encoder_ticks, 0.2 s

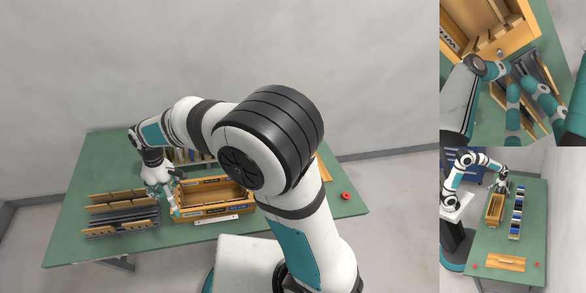R joints -57 26 104 9 59 -60, 298 428 175, -20 -5 -98, -36 93 2, 20, tips 0 -18 146, 113 -36 129, 11 15 147, -10 15 147, -113 -36 129. Torso joints 667. Base. Camera 16 198 826, 61 7 -79, 12 -99 0
1403,2346,3232,2155,2720,1362,20,0,-18,146,113,-36,129,11,15,147,-10,15,147,-113,-36,129,667,0,0,2048

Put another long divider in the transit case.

1375,2375,3188,2147,2717,1564,20,0,-17,146,113,-36,130,10,15,146,-10,15,147,-112,-36,130,667,0,0,2048
